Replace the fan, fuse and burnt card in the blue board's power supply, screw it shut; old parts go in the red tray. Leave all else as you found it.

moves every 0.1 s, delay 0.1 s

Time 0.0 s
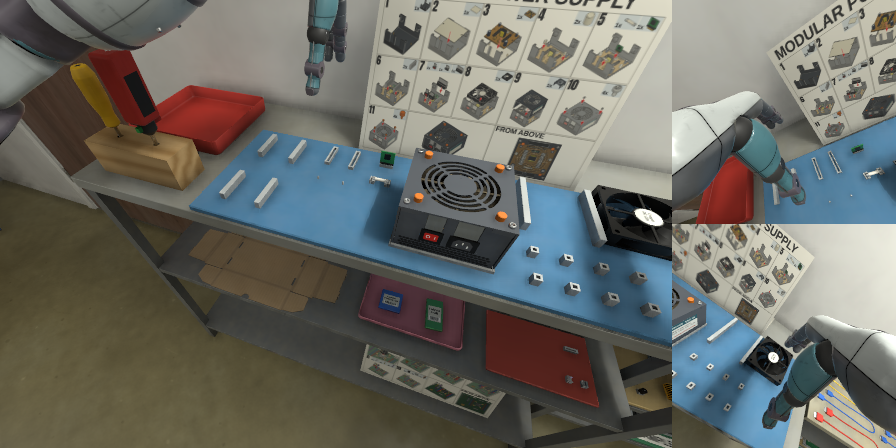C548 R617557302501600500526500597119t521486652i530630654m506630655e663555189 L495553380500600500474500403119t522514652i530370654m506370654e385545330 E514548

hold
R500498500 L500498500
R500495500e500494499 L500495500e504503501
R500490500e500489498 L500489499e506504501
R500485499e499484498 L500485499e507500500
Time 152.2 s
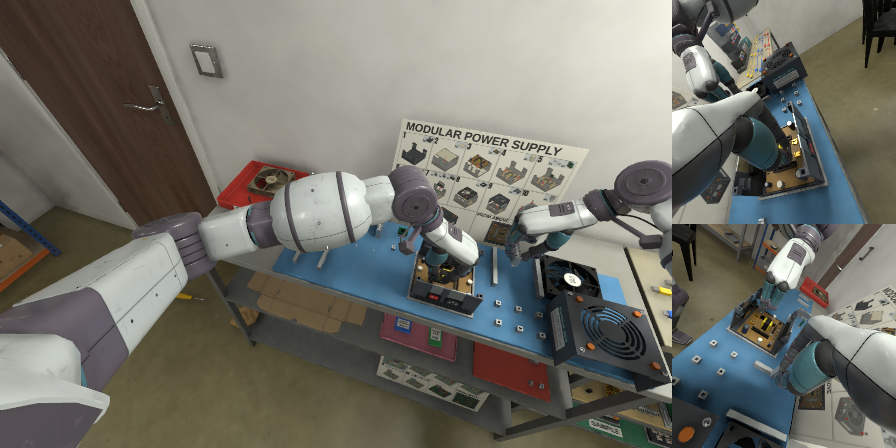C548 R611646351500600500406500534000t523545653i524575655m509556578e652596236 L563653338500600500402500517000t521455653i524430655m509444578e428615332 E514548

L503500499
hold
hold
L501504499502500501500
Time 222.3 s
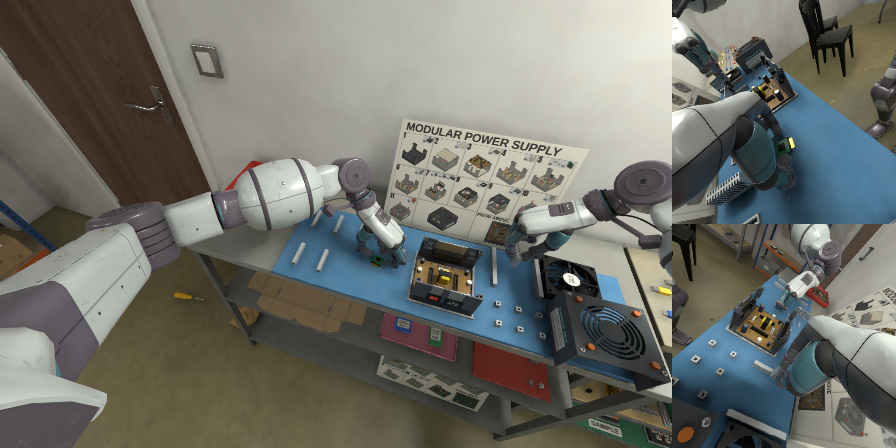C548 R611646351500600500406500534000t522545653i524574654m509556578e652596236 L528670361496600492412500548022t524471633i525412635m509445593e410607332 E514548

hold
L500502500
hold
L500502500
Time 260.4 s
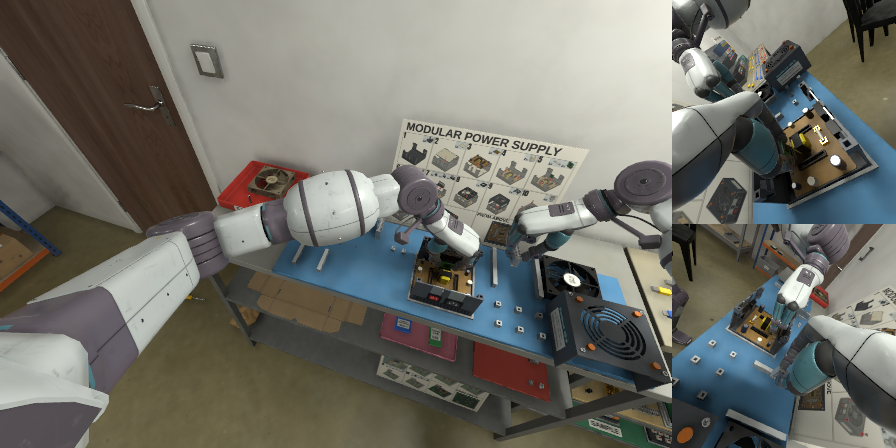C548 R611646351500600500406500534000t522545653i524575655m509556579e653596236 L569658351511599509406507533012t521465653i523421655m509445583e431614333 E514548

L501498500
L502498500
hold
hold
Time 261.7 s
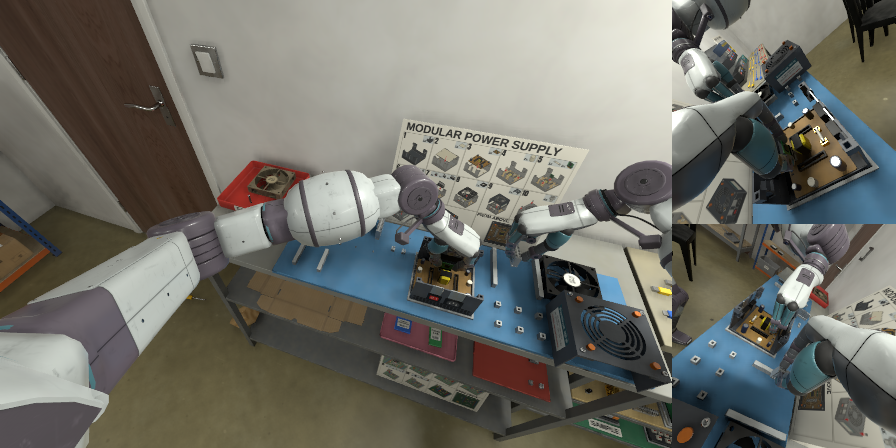C548 R611646351500600500406500534000t522545653i524575655m509556579e653596236 L569659351511599509406507533012t521465653i523421655m509445583e431614333 E514548

hold
hold
hold
Lt502489498i501511497m500500501
L499501501t503481495i503519494
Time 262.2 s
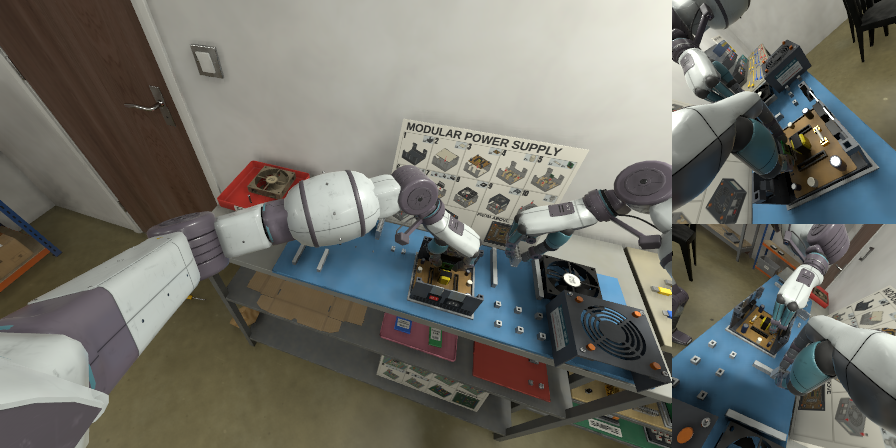C548 R611646351500600500406500534000t522545653i524575655m509556579e653596236 L569659351511599509406507533012t521465653i523421655m509445583e431614333 E514548

Lt504474492i505525490m500500498
Lm500500497
L500503500i504525491m500500497
L500504500t502480493m500499497
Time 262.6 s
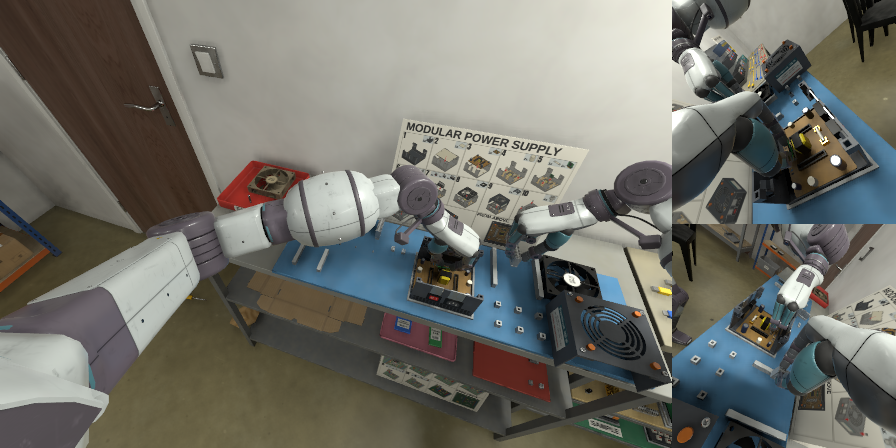C548 R611646351500600500406500534000t522545653i524575655m509556579e652596236 L569659351511599509406507533000t522449649i526434651m509445581e431614333 E514548

L498506499t501491497i501512496
L498506500
Lt500510505i498487504m499502514
Lt500507504
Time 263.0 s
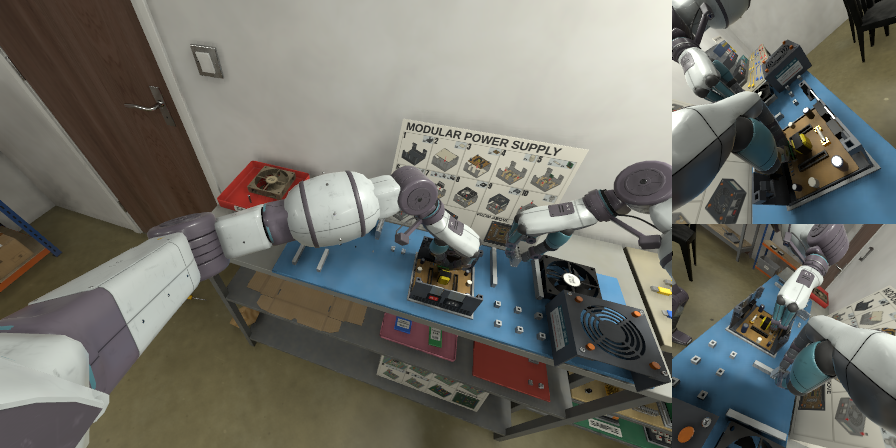C548 R611646351500600500406500534000t522545653i524575655m509556579e652596236 L570659351511599509406508533000t521450650i525433652m509445582e431615333 E514548

Lt500504503i498489503
Lt501498502m500499503
Lt502497501
Lt502496500
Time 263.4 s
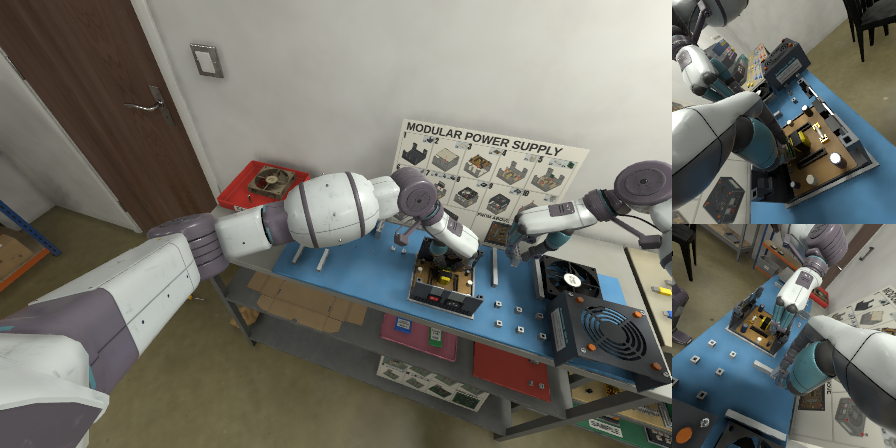C548 R611646351500600500406500534000t522545653i524575655m509556579e653596236 L569660351511599509406507533000t519452653i523422655m508446593e431615332 E514548

Lt503493498i501507498m500500499
Lt504484494i503517495m500500496
Lt505476490i504524491
L499500500t504482493i503520493m500500496
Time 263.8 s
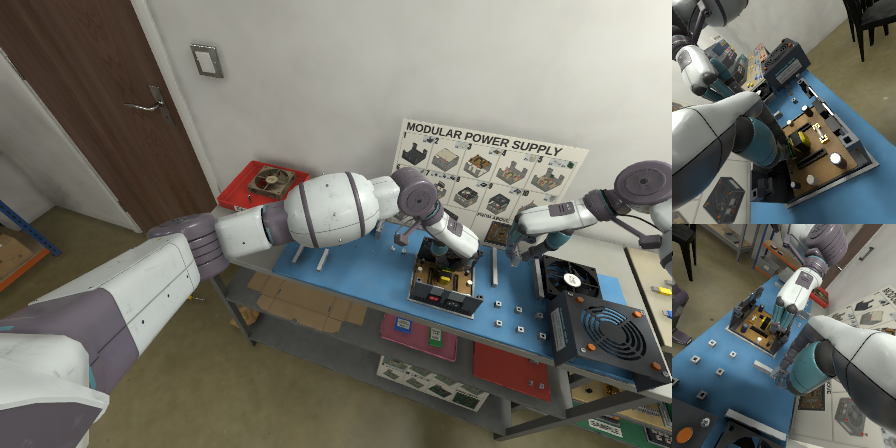C548 R611646351500600500406500534000t522545653i524575655m509556579e652596236 L569660351511599509406507533000t520443650i524428653m508446590e431615332 E514548

Lt503491497i502513496m500500496
Lt503496499i501508498m500500496
Lt503500500i501505499m500500496
L499501500t502503501i500502499m500500499
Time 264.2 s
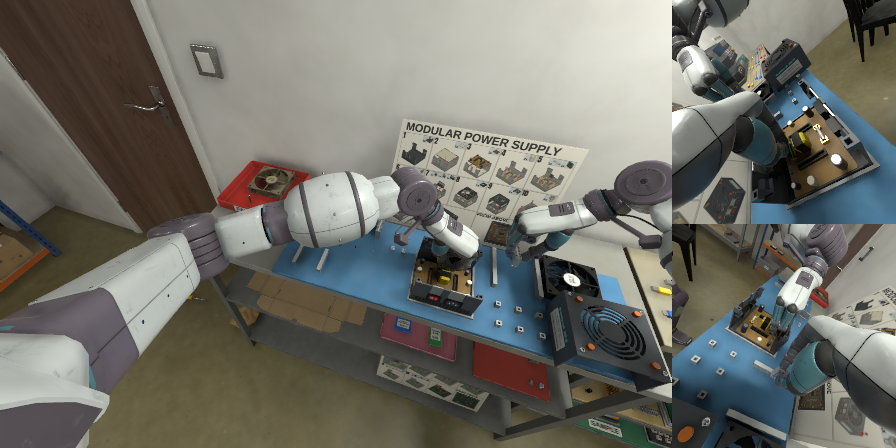C548 R611646351500600500406500534000t522545653i524575655m509556579e652596236 L569660351511599509406507533000t520443651i524427654m509445584e431615332 E514548

L500500500i500502499m500500501
Lm500500503
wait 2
L500500500m500500501
hold
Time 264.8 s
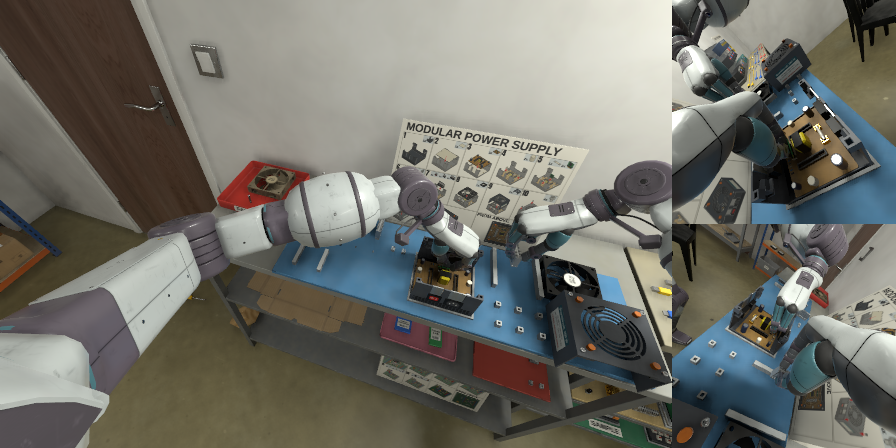C548 R611646351500600500406500534000t522545653i524575655m509556579e652596236 L570660351511599509406507533000t520445651i524427654m509446587e431615332 E514548

hold
hold
hold
L500500500
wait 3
Lt501503501i500501500m500500501
Lt501513502i499495501m500500503
Lt501520502i498488501m500501504
Lt501520502i498487501m500500503
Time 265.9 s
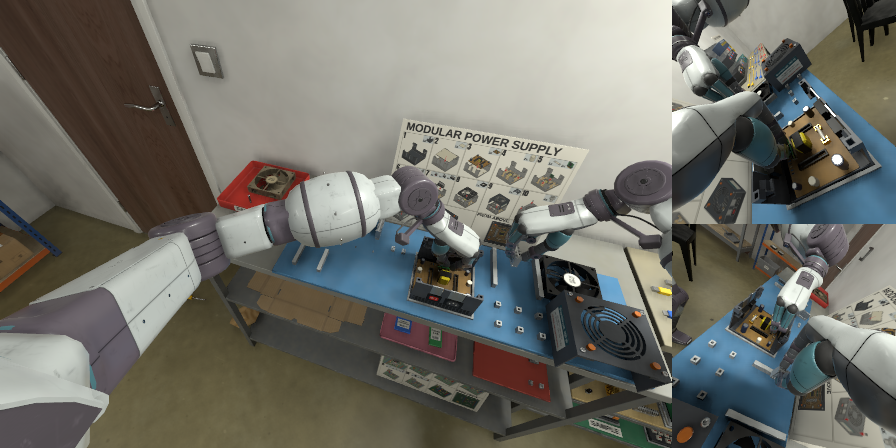C548 R611646351500600500406500534000t522545653i524575655m509556579e652596236 L570660352511599509406507533000t520448652i524426654m509446589e432615333 E514548

Lt501519500i499492500m500500503
Lt501511500
Lt500504500m500500501
Lt500499500
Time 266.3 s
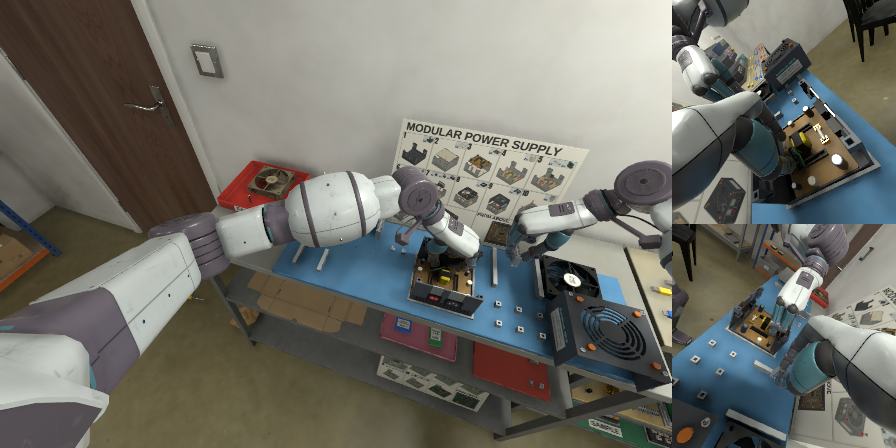C548 R611646351500600500406500534000t522545653i524575655m509556579e653596236 L570660351511599509406507533022t521472653i522414655m509446593e432615333 E514548

L498497500
L496492500
L496491501
hold
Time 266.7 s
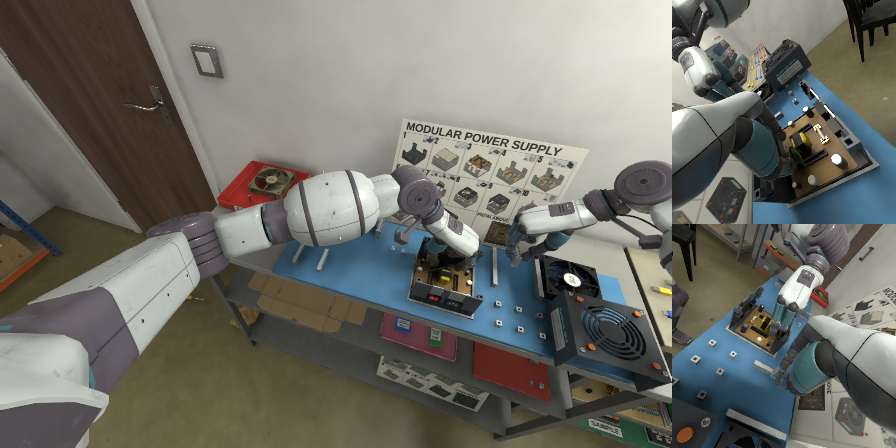C548 R611646351500600500406500534000t522545653i524575655m509556579e652596236 L569658351511599509406507533020t521471653i523414655m509446593e431614333 E514548

hold
hold
L500499500t500501500i500498500
L500491500t500502500i500497500
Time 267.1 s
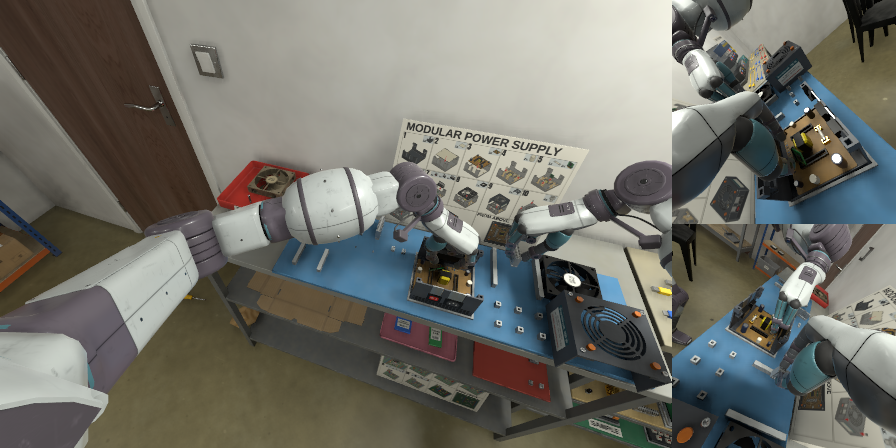C548 R611646351500600500406500534000t522545653i524575655m509556579e652596236 L568657352511599509406507533020t521471653i523414655m509446593e430614333 E514548

L499484499501498500500
L499486499501495501500t500502500
L499494498501493502500
L499499498502491502500
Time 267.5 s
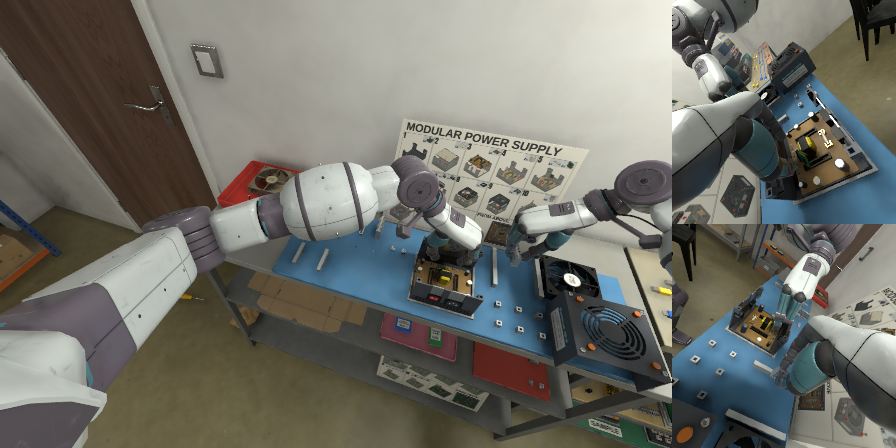C548 R611646351500600500406500534000t522545653i524575655m509556579e653596236 L568652351509599511404505527024t521473653i523411655m509446593e430612334 E514548

L499499497502491501500
L498500497502490501500
L498500497502490502500
L499500497502490502500
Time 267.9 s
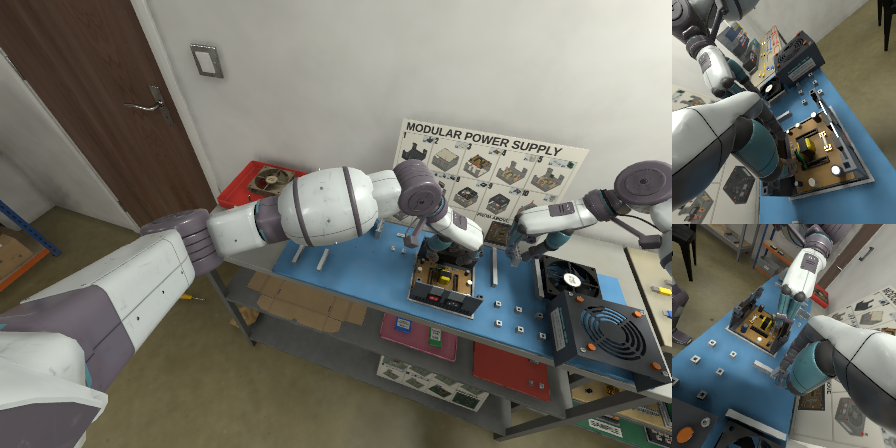C548 R611646351500600500406500534000t522545653i524575655m509556579e653596236 L567652351505599515401503514024t521473653i523411655m509446593e429613333 E514548

L499500497502491502500
L499501497502491502500
L499501498503491501500
L499500497502490501500
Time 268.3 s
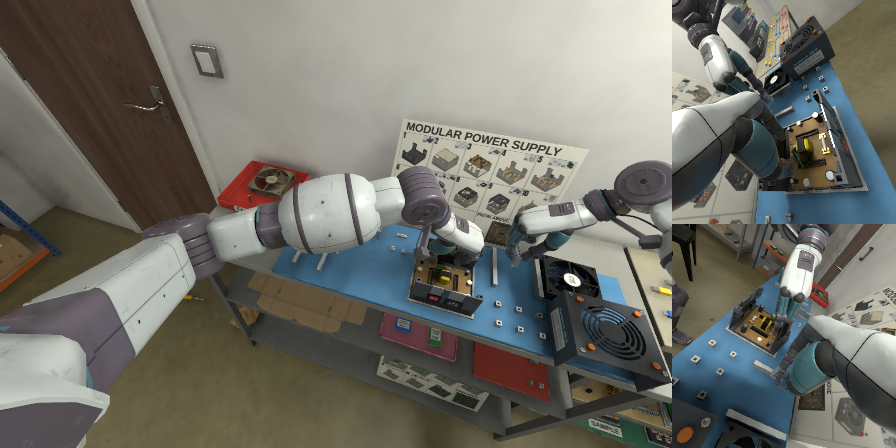C548 R611646351500600500406500534000t522545653i524575655m509556579e652596236 L566652350501598518400500501024t521473653i523411655m509446593e429615332 E514548

L498500497502490502500
L499500497502490502500
L499501498503491502500
L498501498502491502500
